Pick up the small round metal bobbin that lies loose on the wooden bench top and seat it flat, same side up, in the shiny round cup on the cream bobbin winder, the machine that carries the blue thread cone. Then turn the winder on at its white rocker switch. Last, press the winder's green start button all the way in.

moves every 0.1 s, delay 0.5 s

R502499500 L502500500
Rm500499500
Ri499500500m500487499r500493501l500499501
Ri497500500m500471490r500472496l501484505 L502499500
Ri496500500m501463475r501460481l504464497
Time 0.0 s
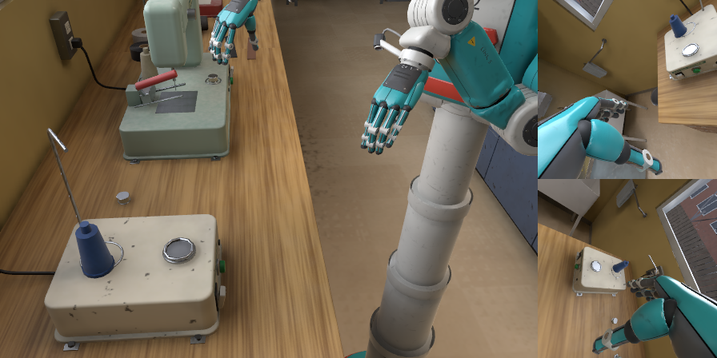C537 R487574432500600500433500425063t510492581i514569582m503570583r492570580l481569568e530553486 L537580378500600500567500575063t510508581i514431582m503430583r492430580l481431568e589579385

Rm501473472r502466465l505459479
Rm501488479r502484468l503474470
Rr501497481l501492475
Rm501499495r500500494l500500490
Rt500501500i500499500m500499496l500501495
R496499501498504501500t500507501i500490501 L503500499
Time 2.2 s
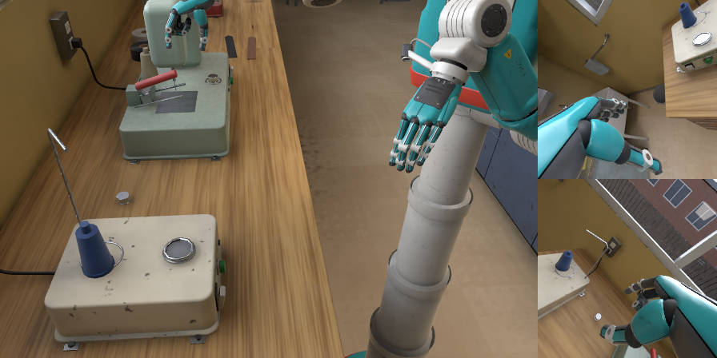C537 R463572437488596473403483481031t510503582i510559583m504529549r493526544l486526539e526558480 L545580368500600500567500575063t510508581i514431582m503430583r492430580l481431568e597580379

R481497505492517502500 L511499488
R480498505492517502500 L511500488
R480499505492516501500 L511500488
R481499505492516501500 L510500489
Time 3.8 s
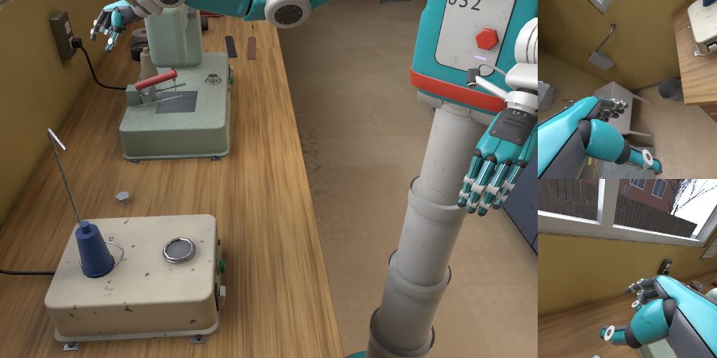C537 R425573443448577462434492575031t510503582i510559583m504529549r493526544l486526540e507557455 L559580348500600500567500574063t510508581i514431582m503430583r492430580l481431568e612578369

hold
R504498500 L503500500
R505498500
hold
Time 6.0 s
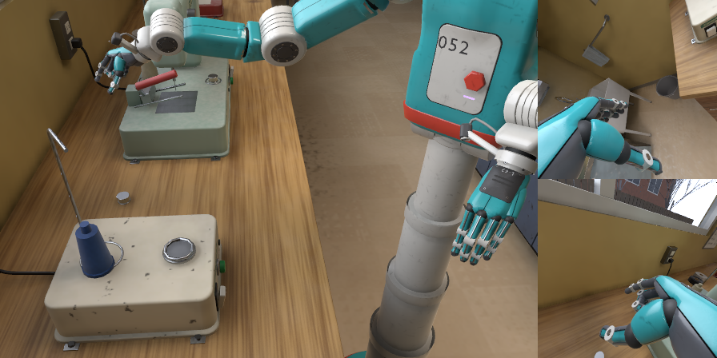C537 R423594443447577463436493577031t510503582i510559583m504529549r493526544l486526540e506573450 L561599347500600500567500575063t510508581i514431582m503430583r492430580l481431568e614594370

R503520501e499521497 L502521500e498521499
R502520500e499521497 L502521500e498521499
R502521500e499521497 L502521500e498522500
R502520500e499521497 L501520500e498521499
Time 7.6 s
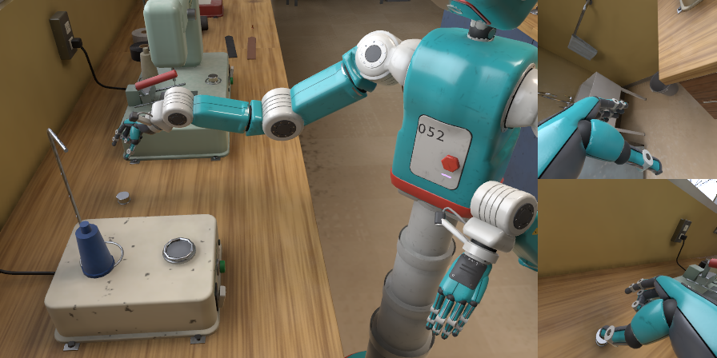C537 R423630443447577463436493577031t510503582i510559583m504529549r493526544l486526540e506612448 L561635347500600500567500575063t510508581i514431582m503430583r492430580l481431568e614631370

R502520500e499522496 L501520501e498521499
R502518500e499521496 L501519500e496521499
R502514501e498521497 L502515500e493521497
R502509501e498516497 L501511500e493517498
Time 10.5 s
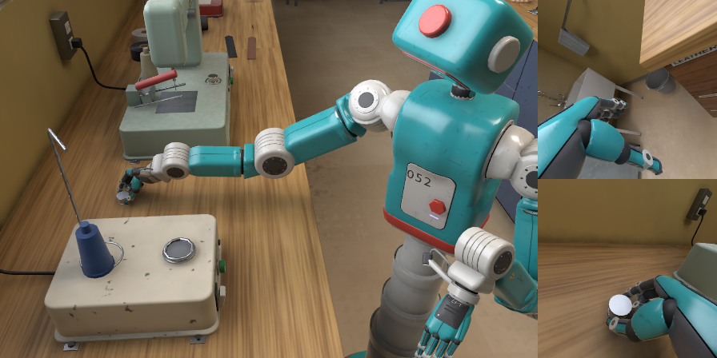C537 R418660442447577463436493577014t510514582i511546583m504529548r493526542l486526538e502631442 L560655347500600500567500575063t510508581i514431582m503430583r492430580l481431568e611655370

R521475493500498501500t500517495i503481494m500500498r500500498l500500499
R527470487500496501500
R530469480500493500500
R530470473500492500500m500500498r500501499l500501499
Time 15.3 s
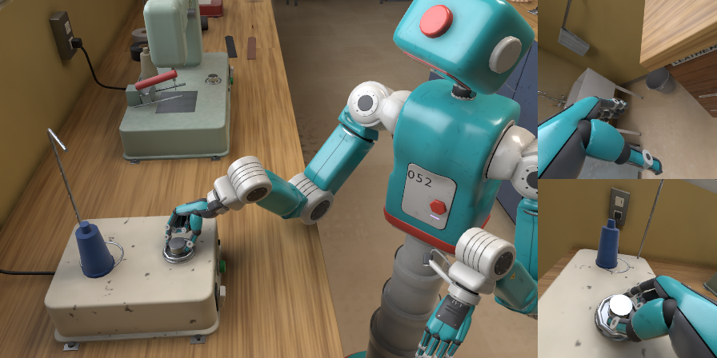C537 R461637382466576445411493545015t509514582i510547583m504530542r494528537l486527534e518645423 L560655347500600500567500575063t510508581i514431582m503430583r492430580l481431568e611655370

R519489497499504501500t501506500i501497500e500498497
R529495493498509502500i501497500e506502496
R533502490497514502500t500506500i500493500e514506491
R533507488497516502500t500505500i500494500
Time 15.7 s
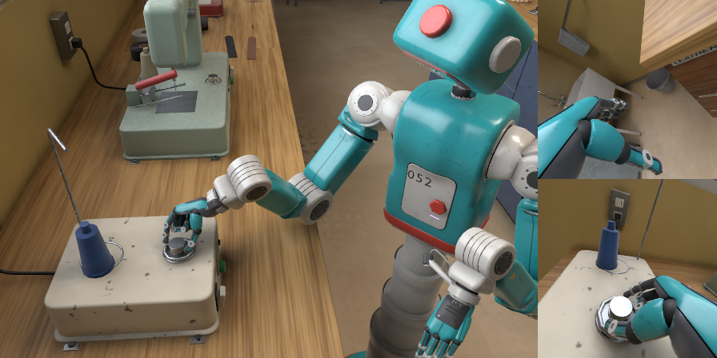C537 R461635382466576445411493545023t510509582i509555583m504529543r494527538l486527534e518645422 L560655347500600500567500575063t510508581i514431582m503430583r492430580l481431568e611655370

R531510487497517503500i500493500
R530513486496517503500t500505500i500493500
R528516485496516503500t500505500i500493500e519502486
R525518485496516503500t500505500i501493500e511499489
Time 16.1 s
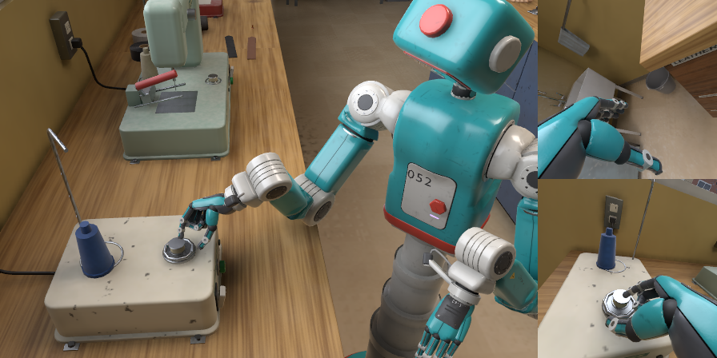C537 R469632380460574447416492553017t510513582i510552583m504529549r494527543l486526539e519645421 L560655347500600500567500575063t510508581i514431582m503430583r492430580l481431568e611655370

R519522486496517503500t500505498i501493498e504496490
R511525487496516503500t502519492i504480491m500500499r500500499l500500499e501494490
R502522492497511502500t500502500i500500499m500501500r500500501l500500501e497494493
R496516497499506501500i499504501m499500500e494494497
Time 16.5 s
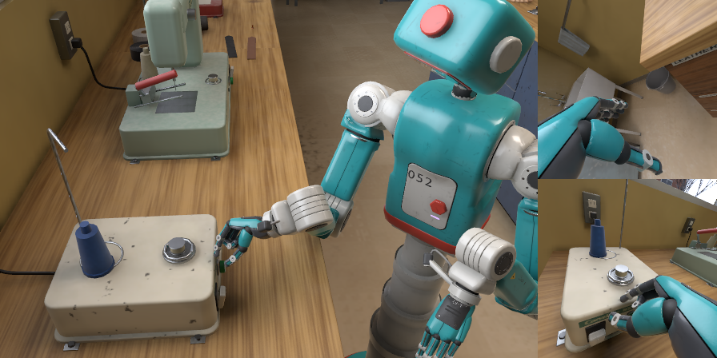C537 R482637374445570455432493573007t510519582i510543583m504529549r494527543l486526539e528648415 L561655347500600500567500575063t510508581i514431582m503430583r492430580l481431568e611655370

R495509500499503500500m500500501l500500501e495496498
hold
Ri500501501
hold
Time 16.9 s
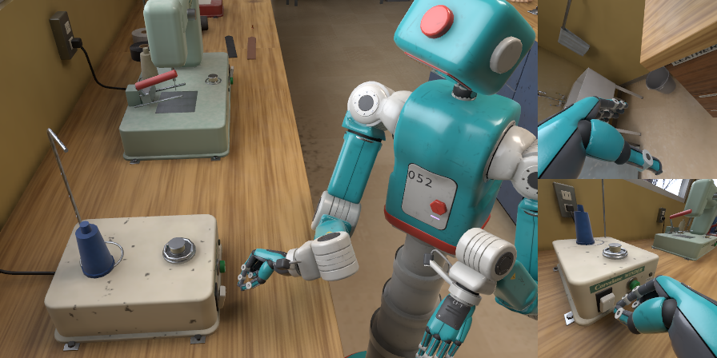C537 R488647368432565466451494587000t510527580i511532581m504529549r494527543l486526539e531647411 L561655347500600500567500575063t510508581i514431582m503430583r492430580l481431568e611655370

hold
R495499502
R490499502
R489499501
R490499500
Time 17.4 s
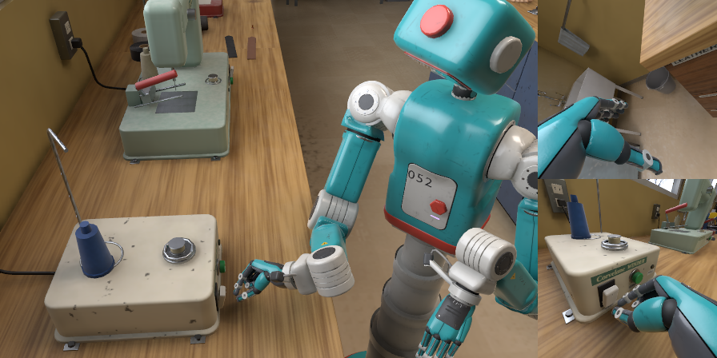C537 R486650367430564468454495589000t510525582i511537583m504529549r494527544l486526540e530645410 L561655347500600500567500575063t510508581i514431582m503430583r492430580l481431568e611655370

R492499501
R493500501
R493500500i499505501
R495500501i499507502
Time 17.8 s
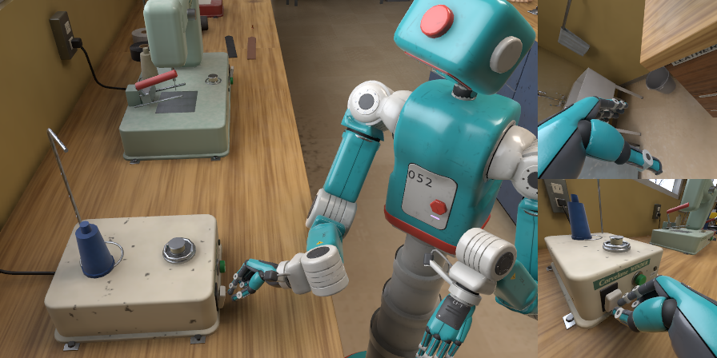C537 R484650367430564468454495589000t510525582i511537583m504529549r494527544l486526540e529645410 L561655347500600500567500575063t510508581i514431582m503430583r492430580l481431568e611655370

R506501505i499509503
R518501512i498511503
R519501527i499508502
R513501538500500500500i500500499
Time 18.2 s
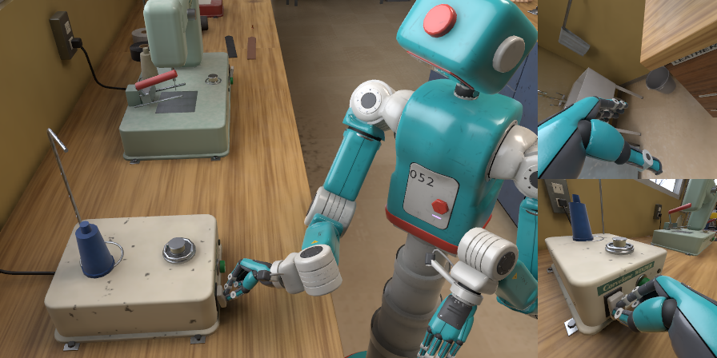C537 R482650367430564468454495589000t510524582i511532581m504529549r494527544l486526540e527644410 L561655347500600500567500575063t510508581i514431582m503430583r492430580l481431568e611655370

R502501534i501497499
R493501522
R492500510i500498500
hold
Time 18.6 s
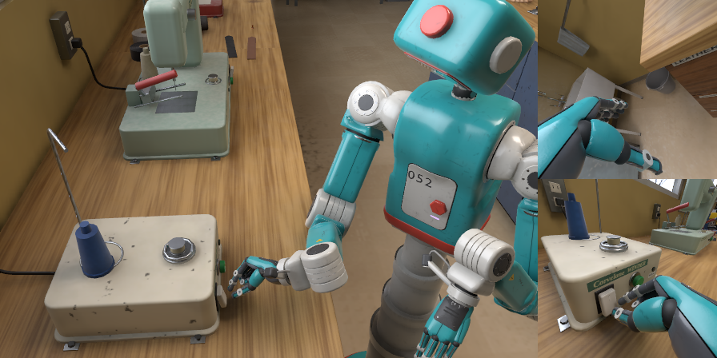C537 R485650370431564468454495589000t510524582i510540584m504529549r494527544l486526540e529646412 L560655346500600500567500575063t510508581i514431582m503430583r492430580l481431568e611655370

hold
hold
R496500501
R491500501e492496499
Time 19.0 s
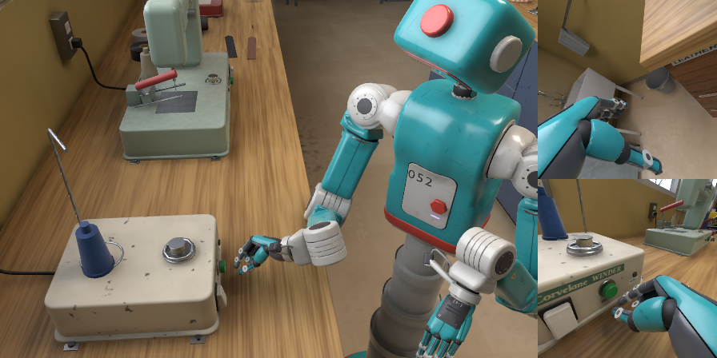C537 R486651382431564468454495589000t510525582i511538583m504529549r494527544l486526540e529651423 L561655347500600500567500575063t510508581i514431582m503430583r492430580l481431568e611655370

R489500500
R490499500
R492499501
R494499501
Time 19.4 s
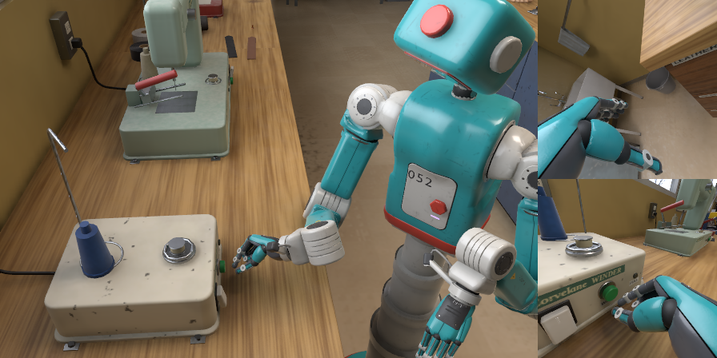C537 R485651382431564468454495589000t510525582i511538583m504529549r494527544l486526540e529652423 L561655347500600500567500575063t510508581i514431582m503430583r492430580l481431568e611655370

R494500500
R496500500i499505502
R506499500499500500500i499507502
R518497501t500494500i498514502
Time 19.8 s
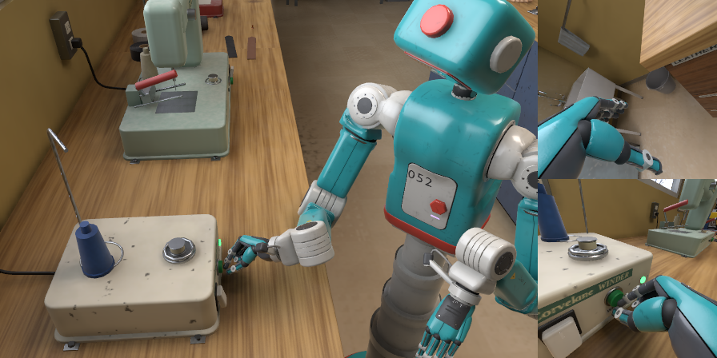C537 R481651382431565468454495589000t510525582i511535582m504529549r494527544l486526540e526650423 L561655347500600500567500575063t510508581i514431582m503430583r492430580l481431568e611655370

R532490503t500482500i499527499e522508495
R541481504t500472500i500531498e536509488
R538474504t500474499e538505483
R529472503t500483498e531499481
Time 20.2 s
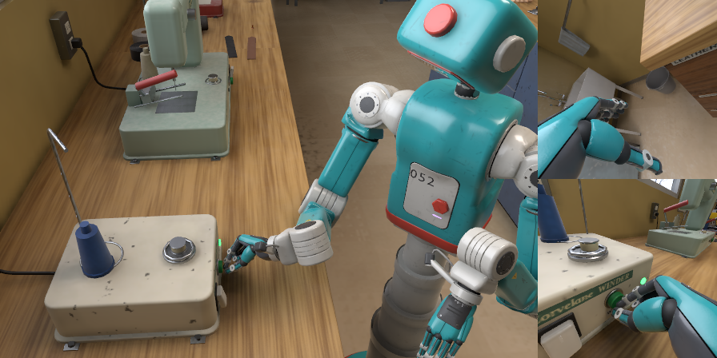C537 R481651382431564468454495589000t510524582i511533582m504529549r494527544l486526540e526650423 L561655347500600500567500575063t510508581i514431582m503430583r492430580l481431568e611655370

R519476502i500503500e521496483
R511482502e512495488
R505490502e505497493
hold
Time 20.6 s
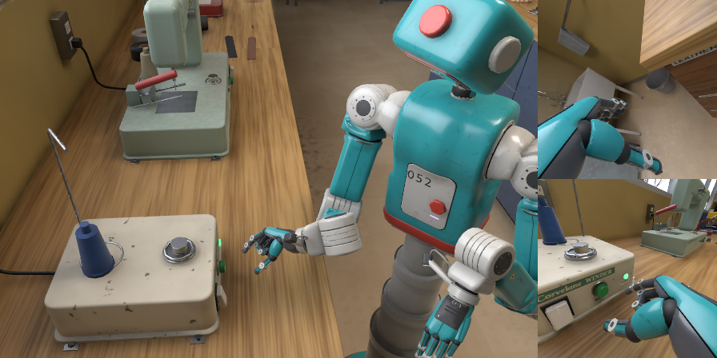C537 R494645383431564467454495589032t510504583i510563582m504529549r494527544l486526540e535653421 L561655347500600500567500575063t510508581i514431582m503430583r492430580l481431568e611655370

hold
hold
hold
hold
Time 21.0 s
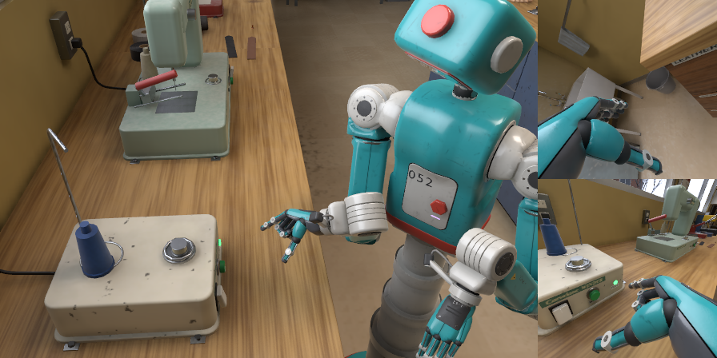C537 R501636383431564468454495589047t510492581i510570581m504529549r494527544l486526540e544652414 L561655347500600500567500575063t510508581i514431582m503430583r492430580l481431568e611655370

R499500502
hold
hold
hold
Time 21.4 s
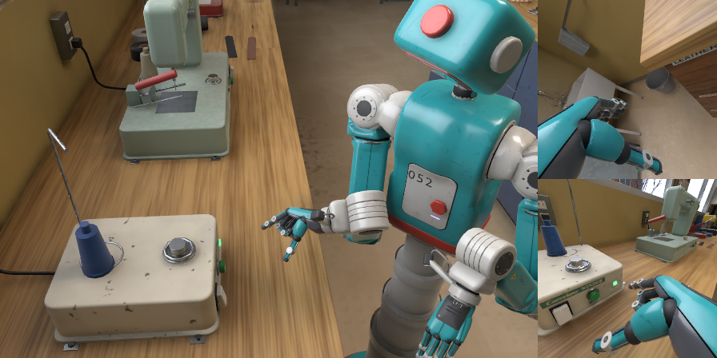C537 R501636383431564468454495589047t510492581i510570582m504529549r494527544l486526540e545652414 L561655347500600500567500575063t510508581i514431582m503430583r492430580l481431568e611655370

hold
hold
hold
hold
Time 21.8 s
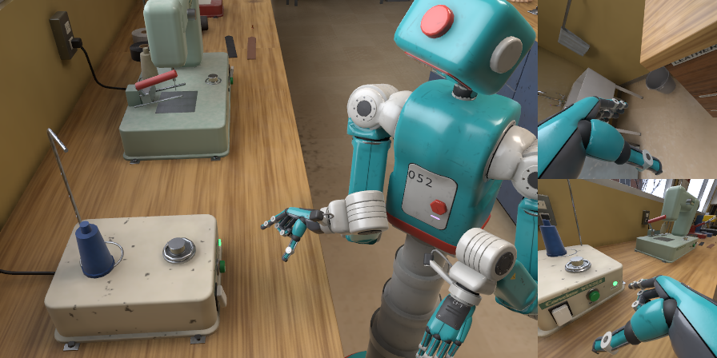C537 R501636383431564468454495589047t510492581i510570582m504529549r494527544l486526540e545652414 L561655347500600500567500575063t510508581i514431582m503430583r492430580l481431568e611655370

hold
hold
hold
hold
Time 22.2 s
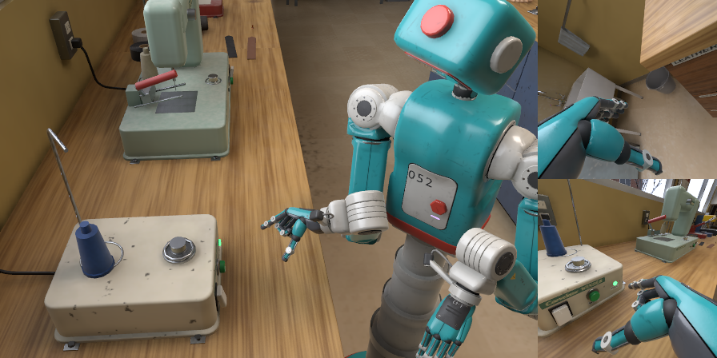C537 R501636383431564468454495589047t510492581i510570582m504529549r494527544l486526540e545652414 L561655347500600500567500575063t510508581i514431582m503430583r492430580l481431568e611655370

hold
hold
hold
hold
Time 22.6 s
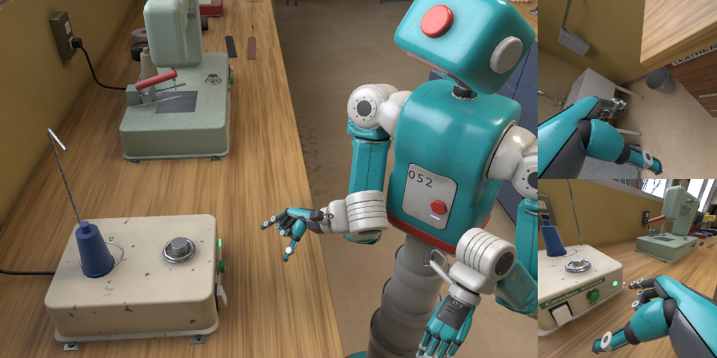C537 R501636383431564468454495589047t510492581i510570582m504529549r494527544l486526540e545652414 L561655347500600500567500575063t510508581i514431582m503430583r492430580l481431568e611655370

hold
hold
hold
hold
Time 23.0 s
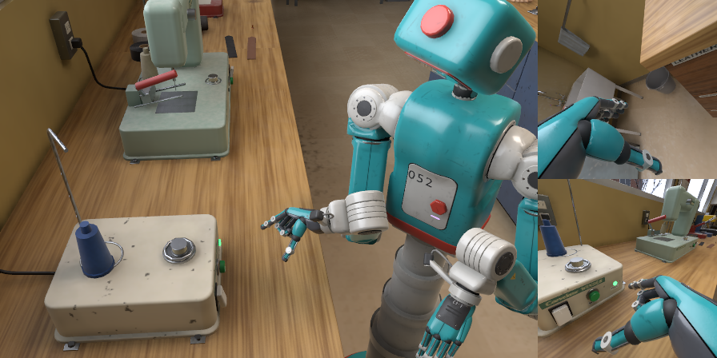C537 R501636383431564468454495589047t510492581i510570582m504529549r494527544l486526540e545652414 L561655347500600500567500575063t510508581i514431582m503430583r492430580l481431568e611655370

hold
hold
hold
hold
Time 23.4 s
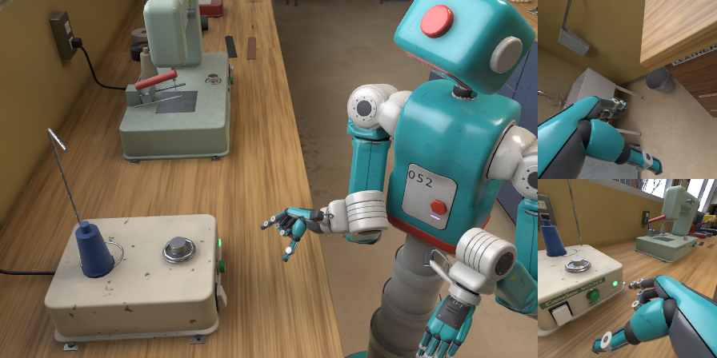C537 R501636383431564468454495589047t510492581i510570582m504529549r494527544l486526540e545652414 L561655347500600500567500575063t510508581i514431582m503430583r492430580l481431568e611655370

done
